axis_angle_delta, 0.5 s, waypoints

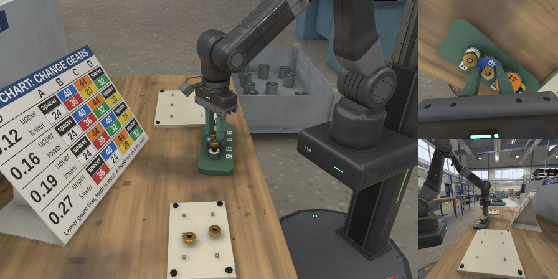R 502 -90 66, 0 0 -100, 20 -98 0, 29. Camera 924 622 529, -43 -75 -50, -87 49 0

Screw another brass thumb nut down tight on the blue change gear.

position: 0.0 0.1 1.0; rotation: 0.00 0.00 1.00 50.3
